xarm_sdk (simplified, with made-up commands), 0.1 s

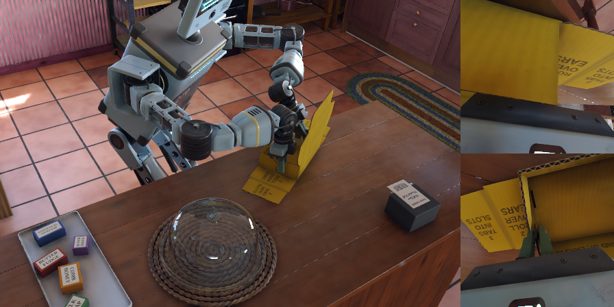R 570 -137 35, 11 1 -99, 0 100 1, 11. L 581 90 25, 64 -3 -77, 5 100 0, 2. Base. Camera 936 -1364 1104, -33 71 -63, 89 45 5
right.set_servo_cartesian([570.3, -136.8, 34.6, 179.2, 6.3, 179.8])
right.set_gripper_position(84)
left.set_servo_cartesian([581.4, 90.1, 25.2, 179.7, 39.5, 177.1])
left.set_gripper_position(18)
base.move(0.0, 0.0, 0.0)

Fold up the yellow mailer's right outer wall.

right.set_servo_cartesian([566.4, -136.8, 55.6, 178.9, 5.9, 179.8])
right.set_gripper_position(136)
left.set_servo_cartesian([582.3, 90.3, 18.2, 179.8, 39.7, 176.8])
left.set_gripper_position(3)
base.move(0.0, 0.2, 0.0)
